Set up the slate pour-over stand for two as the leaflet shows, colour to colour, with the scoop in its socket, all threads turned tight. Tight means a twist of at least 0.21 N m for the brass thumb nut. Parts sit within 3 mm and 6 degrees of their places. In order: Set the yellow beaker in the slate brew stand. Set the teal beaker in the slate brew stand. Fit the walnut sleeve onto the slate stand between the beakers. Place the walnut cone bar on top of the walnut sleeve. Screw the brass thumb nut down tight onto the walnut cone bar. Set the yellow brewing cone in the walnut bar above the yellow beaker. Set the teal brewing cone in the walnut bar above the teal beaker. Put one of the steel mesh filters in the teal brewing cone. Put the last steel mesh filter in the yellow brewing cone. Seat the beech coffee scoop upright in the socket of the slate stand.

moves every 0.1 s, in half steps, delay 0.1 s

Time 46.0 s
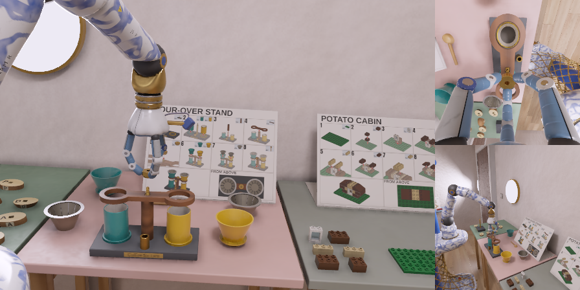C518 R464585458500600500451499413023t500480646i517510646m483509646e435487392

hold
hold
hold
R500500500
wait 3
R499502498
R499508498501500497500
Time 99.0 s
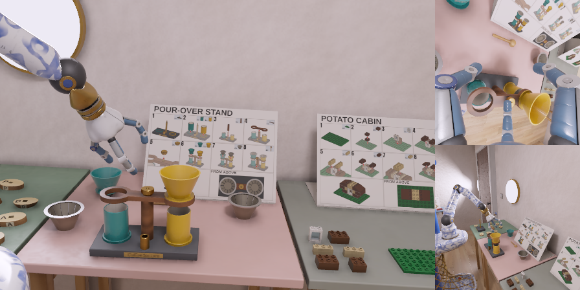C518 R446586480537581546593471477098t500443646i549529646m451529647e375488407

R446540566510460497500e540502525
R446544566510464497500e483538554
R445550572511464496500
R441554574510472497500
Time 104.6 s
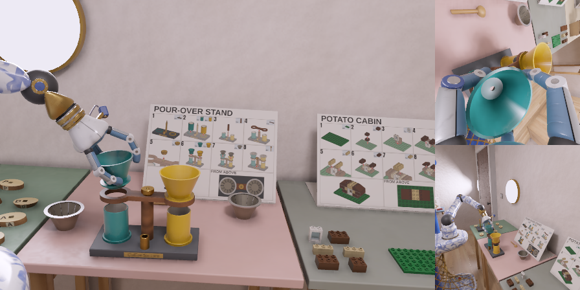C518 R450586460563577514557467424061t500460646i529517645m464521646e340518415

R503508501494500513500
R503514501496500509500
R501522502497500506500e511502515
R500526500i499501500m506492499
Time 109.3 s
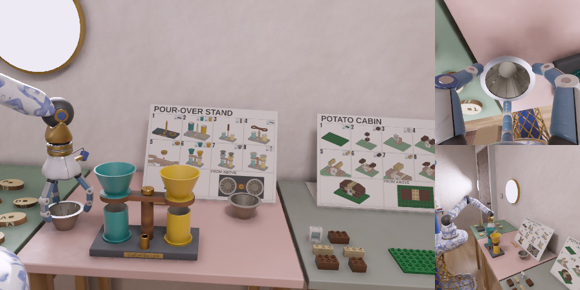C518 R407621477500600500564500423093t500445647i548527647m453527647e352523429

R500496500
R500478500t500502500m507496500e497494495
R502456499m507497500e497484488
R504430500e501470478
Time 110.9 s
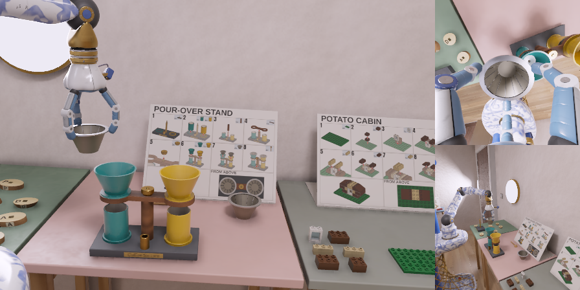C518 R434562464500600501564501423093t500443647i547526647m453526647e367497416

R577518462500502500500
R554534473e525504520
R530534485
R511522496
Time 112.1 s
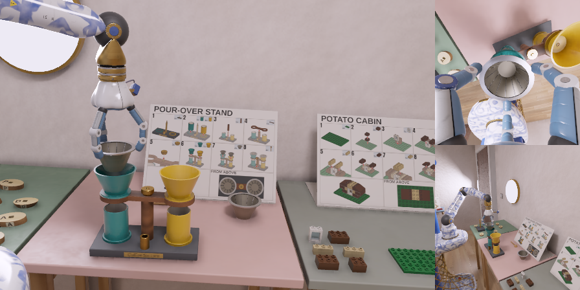C518 R445574458500600499563499422093t500443647i547526647m453526647e374498421

R502528499500500500500i493499500
R499528498
R499530498
R500528500
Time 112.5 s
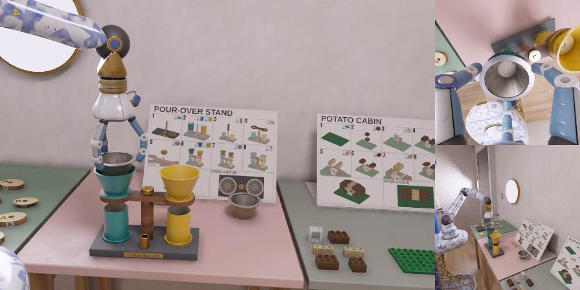C518 R445579458500600500563500422093t500443647i547526647m453526647e374499423

R500526500
R500524500t500501500i495499500m505498500
R500514500i498500500m502499500
Rt500499500i501500500m499500500
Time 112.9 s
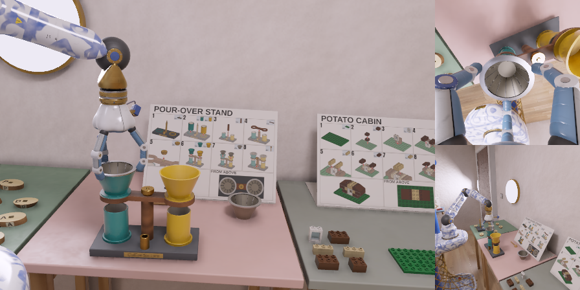C518 R445584458500600500563500422094t500443647i547526647m453526647e374500424

Rt500498500i501501500m499501500
Rt500497500i502501500m498501500
Rt500497500i502501500m498502500
Rt500495500i505503500m494504500
Ri505504500
R500500500m496503500
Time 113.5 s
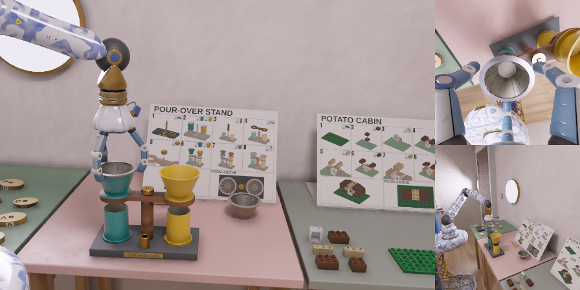C518 R445584458500600500563500422106t500438647i553529647m447530647e374500424

hold
hold
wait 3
R500484500
R500466500
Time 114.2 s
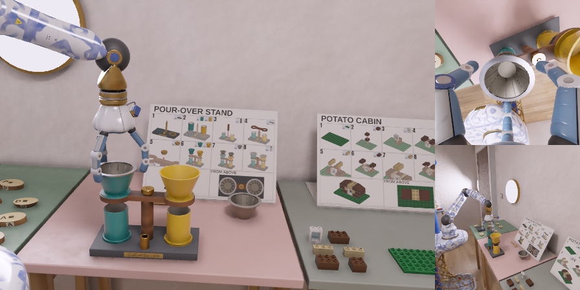C518 R445583458500600500563500422109t500437647i554531647m446531647e374500424

R500446500e496490486
R500438500t500499500i501501500m499501500
R500446500
R500460500
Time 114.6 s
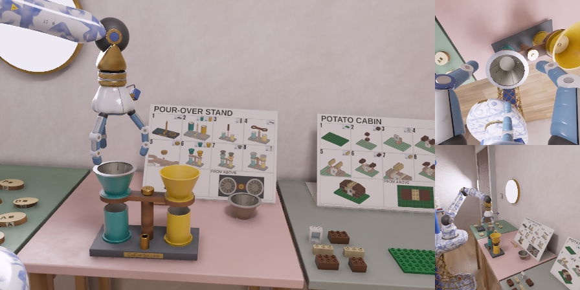C518 R445571458500600500563500422110t500436647i555532647m445532647e374497420

R500478500
hold
hold
hold
B500499500
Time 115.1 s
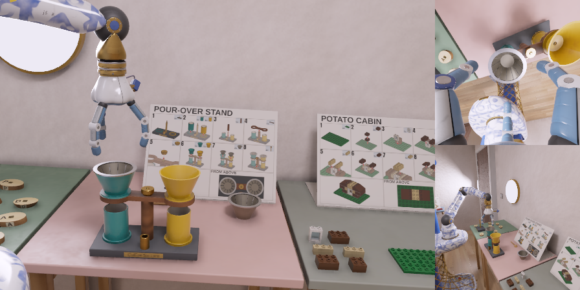C518 R445569458500600500563500422111t500436647i555532647m445532647e374497419

B501495500
B501488500
B502482500
B503476500
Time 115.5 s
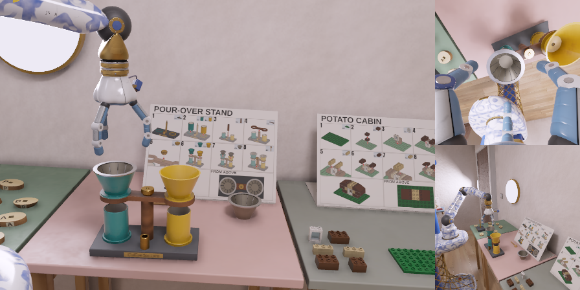C518 R448569459500600500563500422111t500436647i555532647m445532647e379497420

B504470500
B504465500
B505459499
B505454499
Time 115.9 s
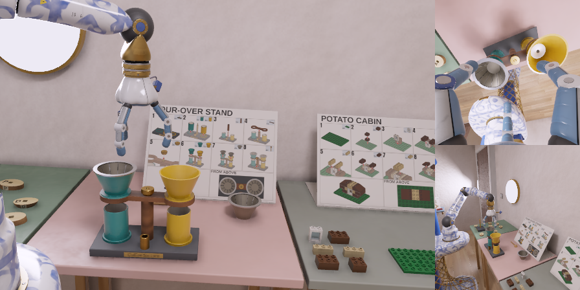C518 R462569460500600500563500422111t500436647i555532647m445532647e394497421

B506450500
B507446500
B507442500
B507439499
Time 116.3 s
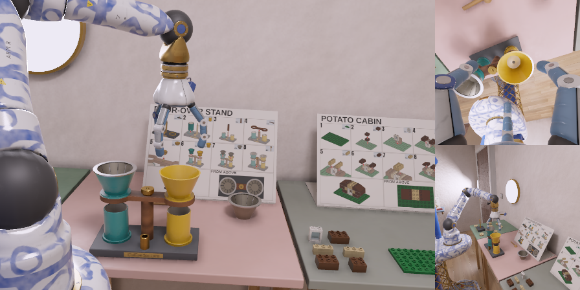C518 R484569462500600500563500422111t500436647i555532647m445532647e417497423

B507437499
B508435500
B508433500
B508433499
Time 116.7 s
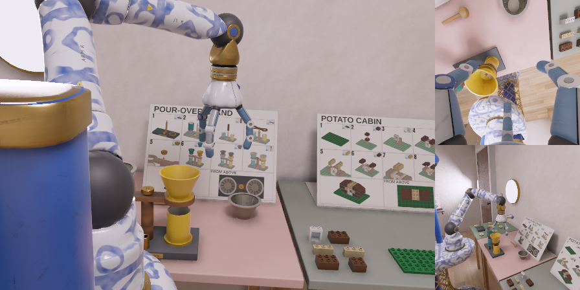C518 R516569465500600500563500422111t500436647i555532647m445532647e445497426

B508433499
B508433500
B508434500
B508436499
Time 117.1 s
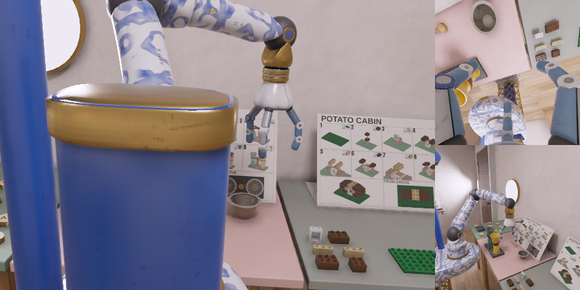C518 R541569467500600500563500422111t500436647i555532647m445532647e474497429

B507438499
B507441500
B507444500
B506448500
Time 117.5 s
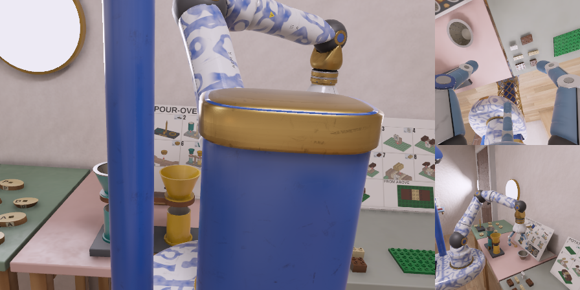C518 R567569469500600500563500422111t500436647i555532647m445532647e499497431

B505453499
B505457499
B505461500
B504467500
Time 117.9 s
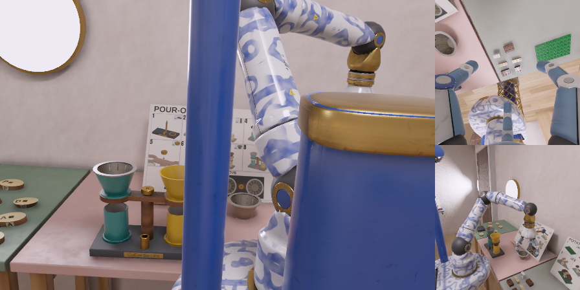C518 R588569471500600500562500422111t500436647i555532647m445532647e518497432

B503473500
B503479500
B502485500
B501492500
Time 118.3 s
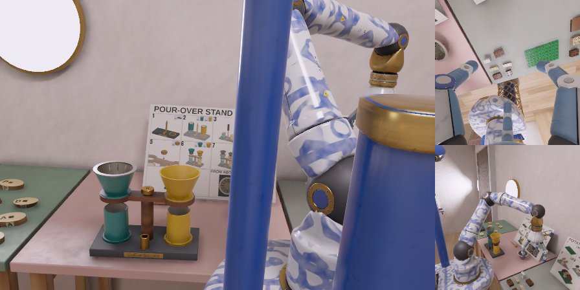C518 R599569472500600500562500422111t500436647i555532647m445532647e528497433

hold
hold
hold
hold
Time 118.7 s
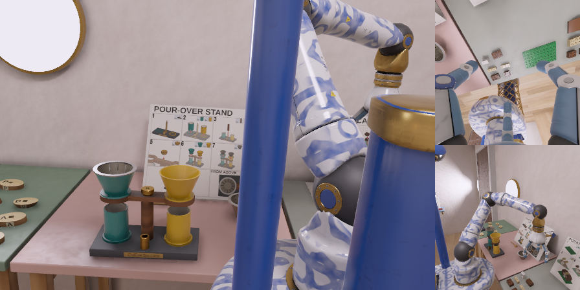C518 R600569472500600500562500422111t500436647i555532647m445532647e529497433

hold
R481502507
R461506516
R436518526
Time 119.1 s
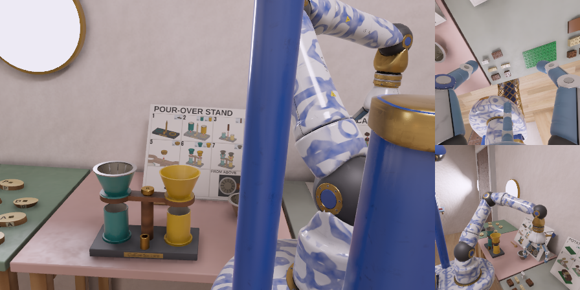C518 R596569473500600500562500422111t500436647i555532647m445532647e526497433

R421532532
R413542534500498500500
R410548536e447528496
R410548536e448530498
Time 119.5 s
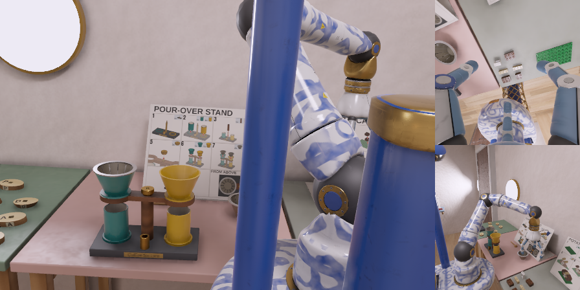C518 R580576480501600500563499422111t500436647i555532647m445532647e515502431

R410548536e453530495
R412548535501498502500e458530495
R413548534
R413550534
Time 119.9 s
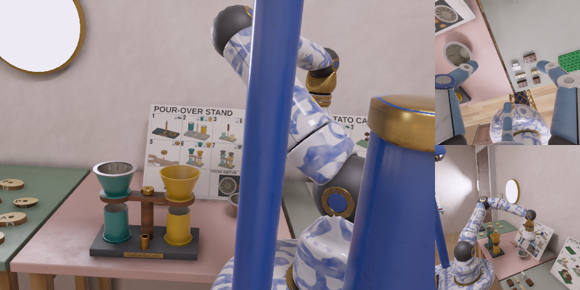C518 R561587488501600499564499423111t500436647i555532647m445532647e505509430

R413552534501498502500
R412552535
R414550536e466542501
R418552534
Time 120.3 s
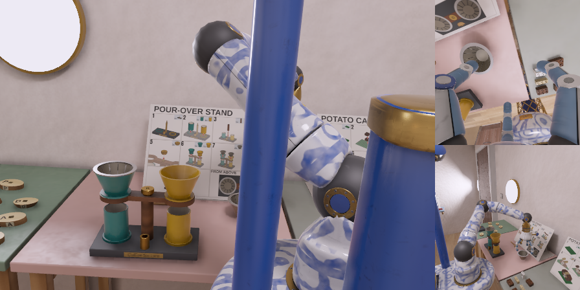C518 R542598495500600499564499423111t500436647i555532647m445532647e497517430

R423552531
R442544524
R462536515
R483520507
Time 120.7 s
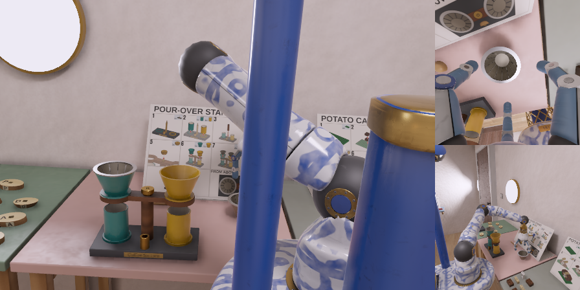C518 R528608501500600499564499423111t500436647i555532647m445532647e493524431

hold
hold
hold
hold
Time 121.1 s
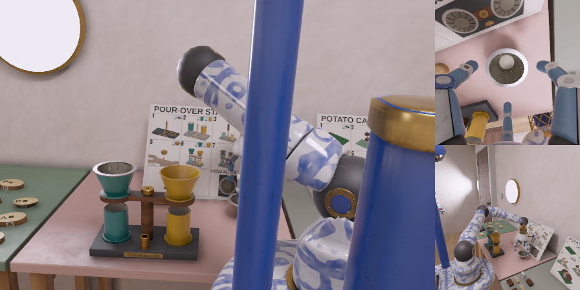C518 R526610502500600500564500423111t500436647i555532647m445532647e493524432

hold
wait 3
R501512502500498500500
R501526506
R501536506
